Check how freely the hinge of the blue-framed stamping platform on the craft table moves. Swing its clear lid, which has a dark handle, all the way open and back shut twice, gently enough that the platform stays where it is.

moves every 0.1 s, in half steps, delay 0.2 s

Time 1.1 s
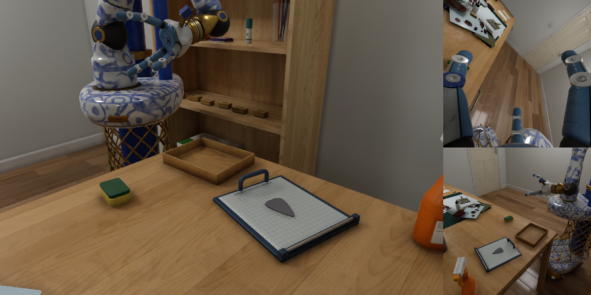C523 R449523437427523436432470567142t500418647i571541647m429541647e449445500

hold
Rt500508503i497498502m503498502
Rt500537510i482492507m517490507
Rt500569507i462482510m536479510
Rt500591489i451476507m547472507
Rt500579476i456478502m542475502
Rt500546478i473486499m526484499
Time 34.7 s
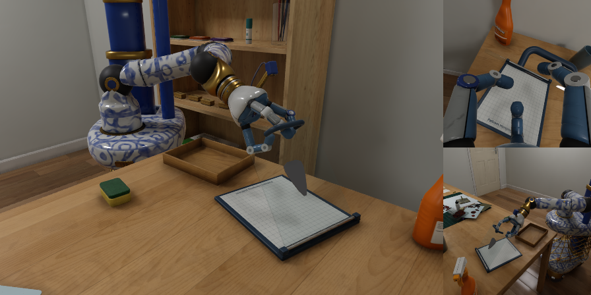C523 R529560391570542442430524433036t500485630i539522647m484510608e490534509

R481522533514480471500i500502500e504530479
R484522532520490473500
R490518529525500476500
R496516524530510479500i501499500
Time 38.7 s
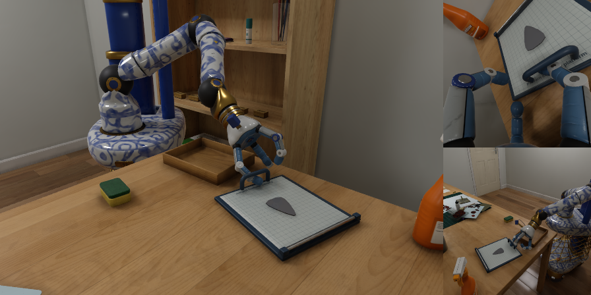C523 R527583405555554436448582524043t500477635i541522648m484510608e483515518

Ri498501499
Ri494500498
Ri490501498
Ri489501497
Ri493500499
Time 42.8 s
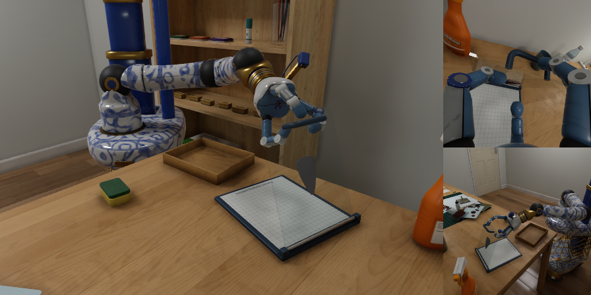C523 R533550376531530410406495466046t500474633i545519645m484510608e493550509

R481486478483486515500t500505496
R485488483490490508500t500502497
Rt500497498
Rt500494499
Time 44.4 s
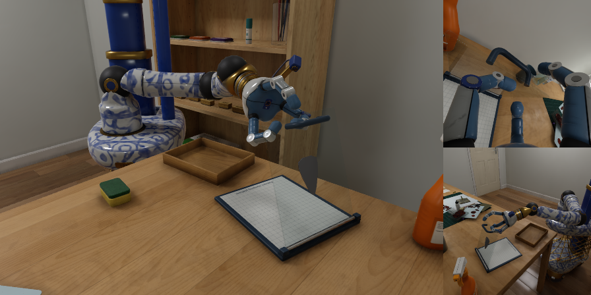C523 R529546371538520410412476458034t500489626i539522646m484510608e492557504

R500498500499500502500t500488503
Rt500485505
R500500500t500486505
Rt500494504
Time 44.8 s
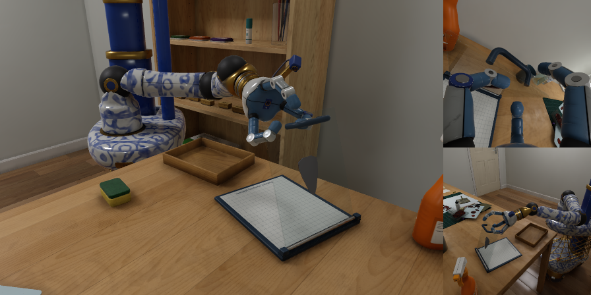C523 R529546371537520409412475458045t500472630i539522646m484510608e492557504

Rt500507501
hold
hold
R488498490502496494500t500503500
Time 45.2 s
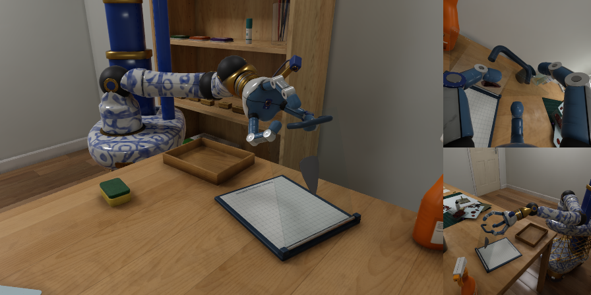C523 R529546371537520409412475458047t500470633i539522646m484510608e492557504

R474498478505490489500t500502501
R460498466508484481500
R454498458509480475500
R457508453509478472500
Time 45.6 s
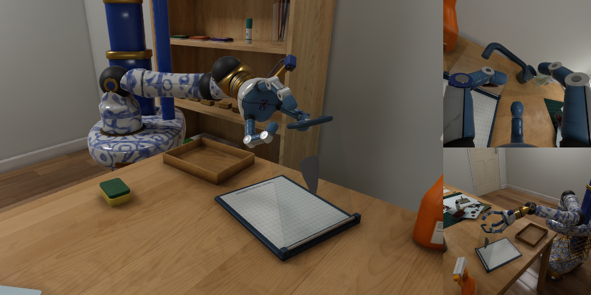C523 R526546368543520412413481454043t500475633i539523646m484510608e491557499

R468518455507478471500
R489528469506480468500
R508534481509482468500
R519538489511482469500
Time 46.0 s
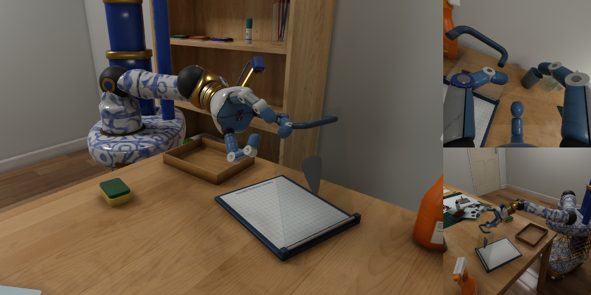C523 R518548359559515421420502441043t500476634i539523646m484510608e487559486

R521542490513482470500
R522544493514484471500
R522544495518484473500
R523542498521484475500
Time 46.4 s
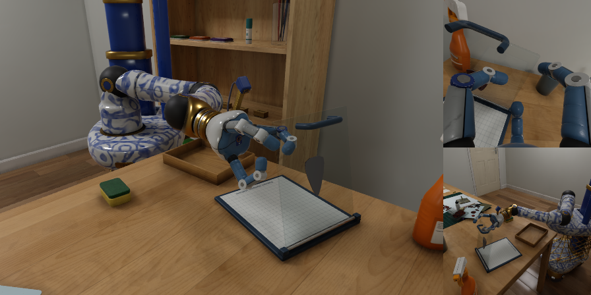C523 R523556357571506430431525432043t500476634i539523646m484510608e484562481

R523540498523484477500
R523540498524484478500
R520540499524484482500
R517532499522490485500
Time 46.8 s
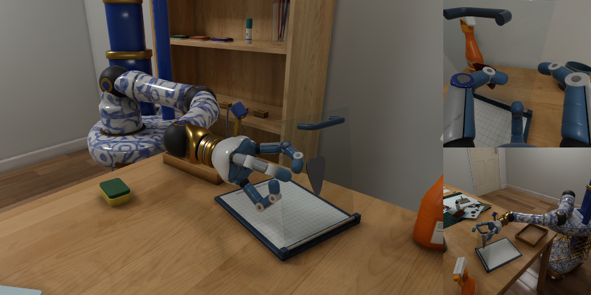C523 R528565357579502439446548431043t500476634i539523646m484510608e481563475

R514522500518496490500
R507510500
R501504498503500499500
R498500499
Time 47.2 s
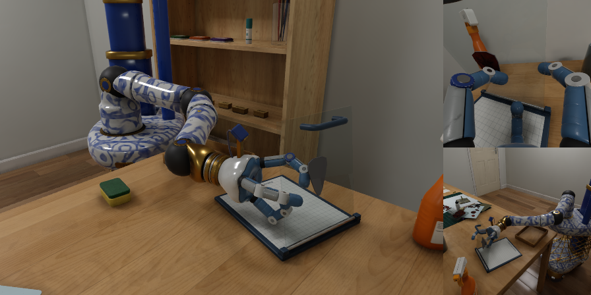C523 R531571357583503445455562436043t500476634i539523646m484510608e480563473

hold
hold
hold
R504506501505504496500
R508514498512508493500
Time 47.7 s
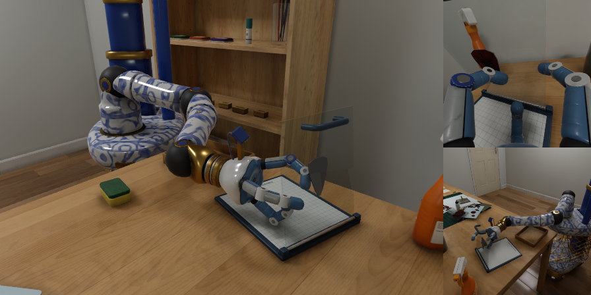C523 R531572356583503444455562436043t500476634i539523646m484510608e480563472

R512520496520514492500
R514526497525518490500
R518530495527510496500
R514530490526498500500
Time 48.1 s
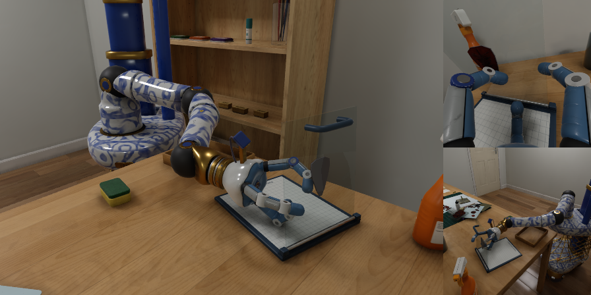C523 R533574356579505439454571447041t500476634i539523646m486508607e482561475

R510528488523488494500
R511526490519482486500
R511524490519480482500
R509522489520480480500
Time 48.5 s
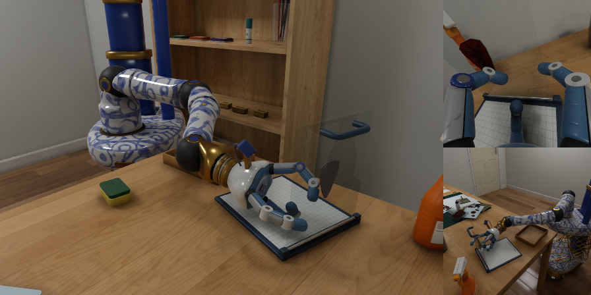C523 R534577354581515443457581461039t500476634i539523646m488506606e477557468

R508522491520484480500
R507522490519488482500
R508522491518492488500
R508522491517496492500
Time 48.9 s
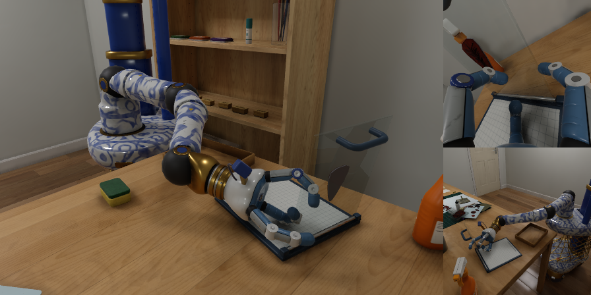C523 R535579352589515458471592473040t500476634i539523646m487505606e468558457

R509522494516500498500
R506522494513502502500i496495500
R508520496509502504500i494493499
R506518494506502506500i491490498
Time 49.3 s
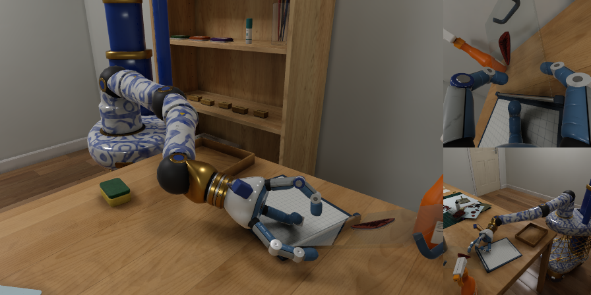C523 R535582351591520463474596488043t500476634i542525647m485505607e462558452

R507516497502502504500i489488497
R507514497501502503500i488488497
R507512497499502502500i488490497
R506512499499502502500
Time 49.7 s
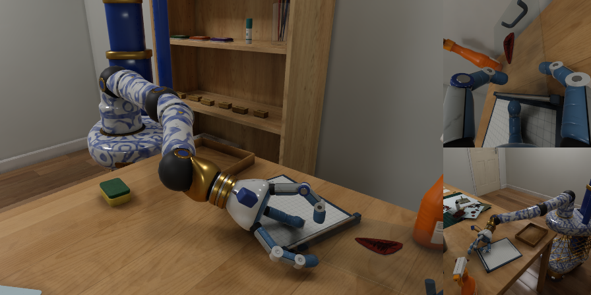C523 R536584350589528465469595497040t500476634i539521646m484505607e459558450

R506512499499502502500
R506512499497502501500
R506510499497502501500
R506510499497502501500
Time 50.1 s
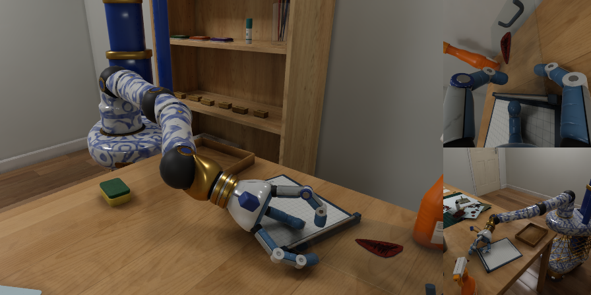C523 R536585349588532466467594503037t500476634i534518645m484505607e457558449

hold
hold
Ri499501502
Ri497502503
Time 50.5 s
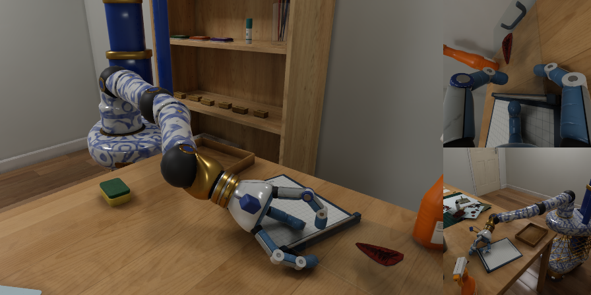C523 R536585349588534466466594505037t500476634i534518645m484505607e457558448

Ri495501503
Ri494497502
Ri494493500
Ri495490497
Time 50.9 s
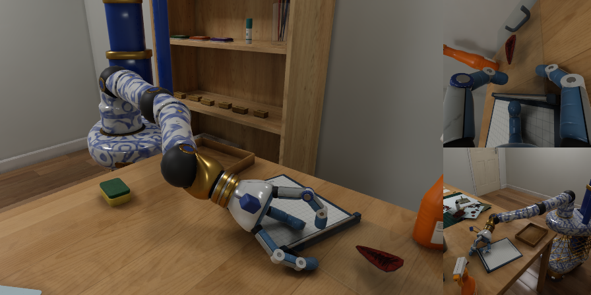C523 R536585349588534466466594505038t500476634i533522649m484506607e457558448

hold
hold
Ri503497497
Ri505496497
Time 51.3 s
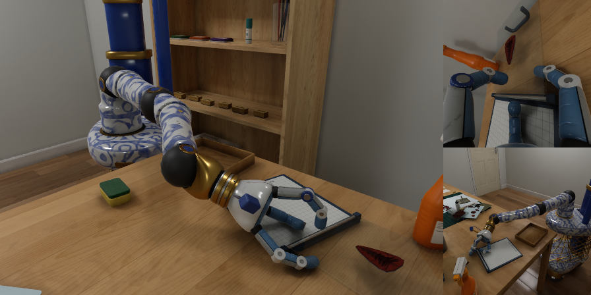C523 R536585349588534466466594505036t500476634i531520648m483505607e457558448

R504508498i506495497
Ri505493498
Ri504491499
Ri502488500
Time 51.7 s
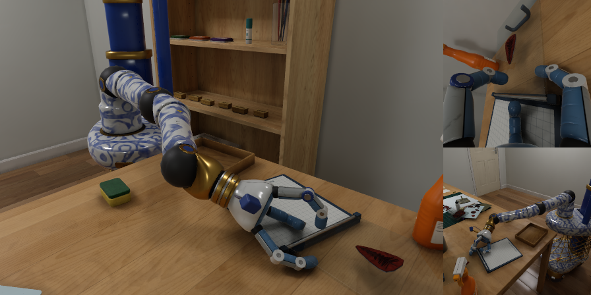C523 R536585350588534466466594505038t500476634i534521645m484505607e456558448

R504506498
R504504498488502497500
R506502499484500495500
R504502501483498493500
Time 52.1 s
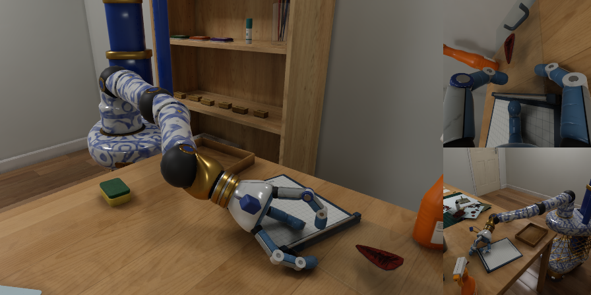C523 R536585350588534466466594506037t500476634i535519646m484505607e457558449

R504502501483498493500
R502500501480498494500
R501498503475498491500
R499496504472500489500
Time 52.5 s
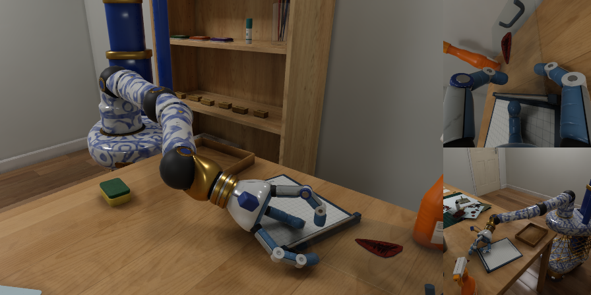C523 R536584350589529465469595500038t500476634i535518646m484505607e460558450

R499496504472500489500
R500496507469500492500
R500498507469502496500
R502500508467504502500
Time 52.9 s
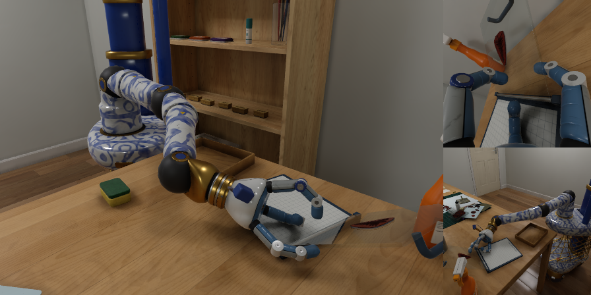C523 R535581351591518462475596487038t500476634i537516646m484505607e465558454

R502502508467508507500i493506501
R502502508466512511500i489509501
R502504508466516516500i487508501
R502508508467518517500i484505499
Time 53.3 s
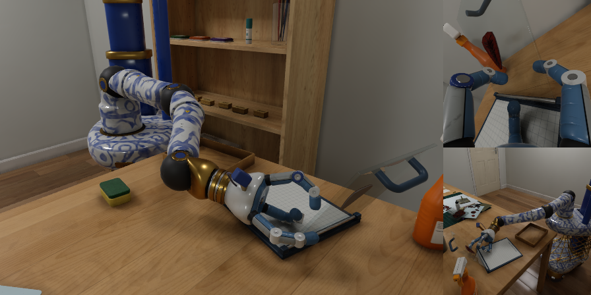C523 R535579353588514456471591471038t500476634i536518647m484504607e472557461

R499508509471520515500i485498497
R499508509472518510500i488490496
R495504511468512505500
R492498512466506501500i509490500
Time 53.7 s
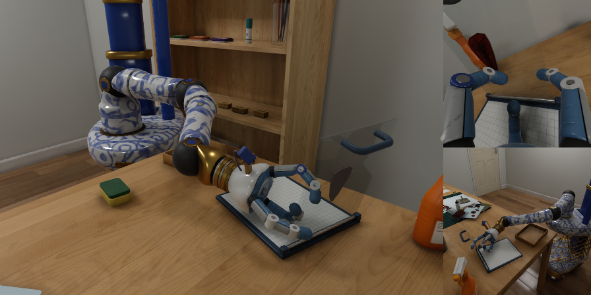C523 R535577354580515442456581461036t500476634i526528647m485504606e480556472

R485490512467494502500i511491501
R482482510470486506500i512491500
R482480510476484508500i510490499
R485480509481488507500i501498500
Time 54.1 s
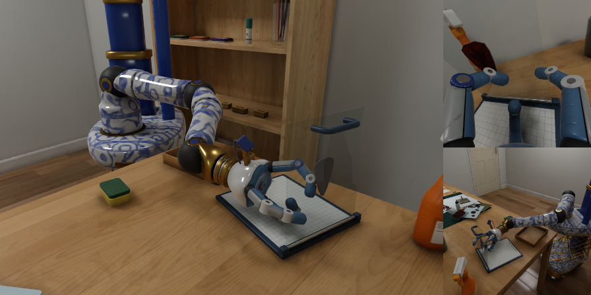C523 R532574357579506439454571447036t500476633i534519647m486507607e482560475

R489488505488494504500i495502500
Ri493505501
hold
hold
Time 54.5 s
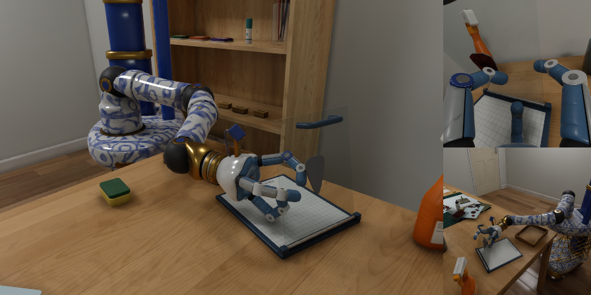C523 R530571358583503444455563437039t500476634i536517646m484509608e481561474

Rt500498500i504503500
Rt500497502i506504500
Rt500499500i505504500
Rt500502498
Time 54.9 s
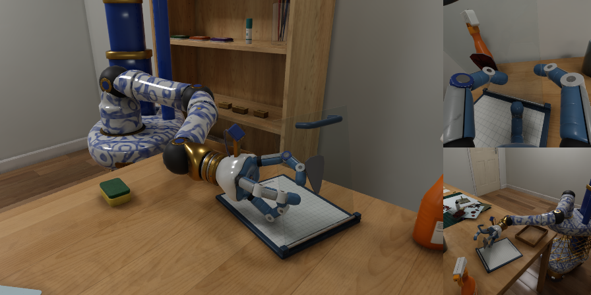C523 R530571358583503444455563436041t500475634i536520647m484509608e481561474

hold
Rt500502497
Rt500502497
Rt500501497
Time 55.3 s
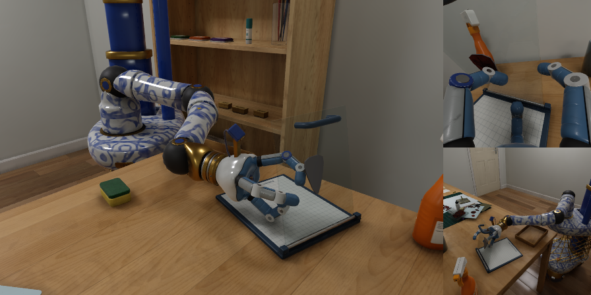C523 R530571358583503444455563436042t500476632i539522647m484509608e481561474

Rt500501497
Rt500500498
Rt500499500
Rt500498502
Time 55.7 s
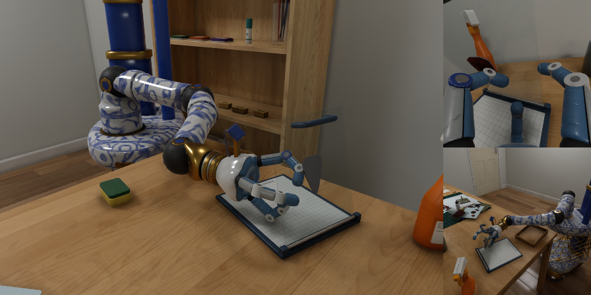C523 R530571358583503444455563436041t500478628i539523647m484509608e481561474

R499498502499500502500t500497504
R493490503494500506500t500497505
R489482505487502508500t500498505
R482470505480508513500
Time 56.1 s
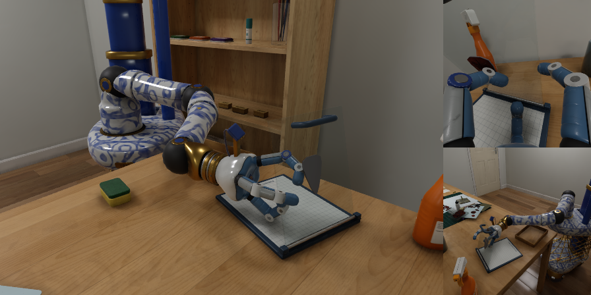C523 R529570358583503444454561435043t500476631i539523647m484509608e481561474

R480462506475514517500t500502501
R477456506474516521500t500504499
R476456503475516524500t500504497
R476456501477516528500t500501497e511506527
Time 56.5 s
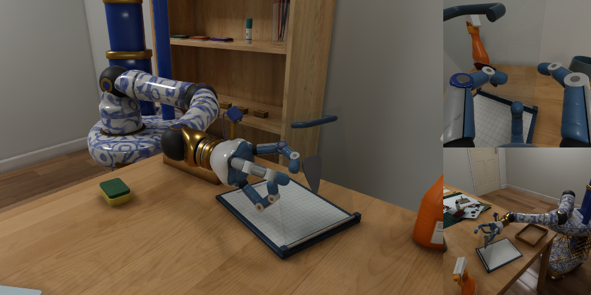C523 R525563360578503437442543430042t500477634i539523647m484509608e484561480

R477454502479518529500t500498498e509520523
R476452503483518530500t500496498e508510520
R480452506486518532500t500495498e509496523
R486458510489518531500e511486527
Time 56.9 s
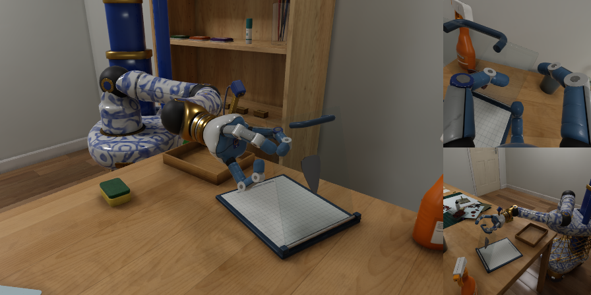C523 R520553360568509427427517434042t500477630i539523647m484509608e486563485

R499466516491520532500t500499499
R522474529492522531500t500503500
R545482544493524529500t500507501
R562500555491526528500t500506502
